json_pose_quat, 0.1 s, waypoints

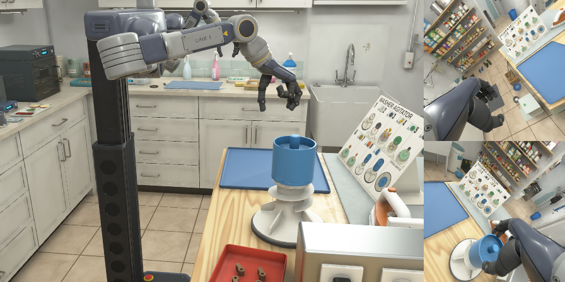R 466 -301 361, 0 0 -100, 94 35 0, 65, tips 15 7 124, 24 87 125, 6 87 125, -10 40 66, -21 39 60. L 281 421 406, 0 0 -100, -100 0 0, 40, tips 15 -19 124, 21 -74 125, 4 -75 125, -12 -75 122, -27 -77 109. Base. Camera 399 -1359 635, -10 94 -34, 99 10 0
{"right": {"position": [0.466, -0.301, 0.361], "rotation": [0.001, 0.570, 0.822, -0.001], "gripper": 0.065, "thumb": [0.015, 0.007, 0.124], "index": [0.024, 0.087, 0.125], "middle": [0.006, 0.087, 0.125], "ring": [-0.010, 0.040, 0.066], "little": [-0.021, 0.039, 0.060]}, "left": {"position": [0.281, 0.421, 0.406], "rotation": [0.001, -0.707, 0.707, 0.000], "gripper": 0.040, "thumb": [0.015, -0.019, 0.124], "index": [0.021, -0.074, 0.125], "middle": [0.004, -0.075, 0.125], "ring": [-0.012, -0.075, 0.122], "little": [-0.027, -0.077, 0.109]}, "base": [0.000, 0.000, 0.000]}

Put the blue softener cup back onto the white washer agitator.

{"right": {"position": [0.397, -0.255, 0.374], "rotation": [-0.003, 0.570, 0.821, -0.001], "gripper": 0.070, "thumb": [0.015, 0.004, 0.124], "index": [0.024, 0.089, 0.125], "middle": [0.006, 0.089, 0.125]}, "left": {"rotation": [0.000, -0.707, 0.707, 0.001], "index": [0.021, -0.073, 0.125], "ring": [-0.012, -0.076, 0.122], "little": [-0.027, -0.078, 0.109]}}
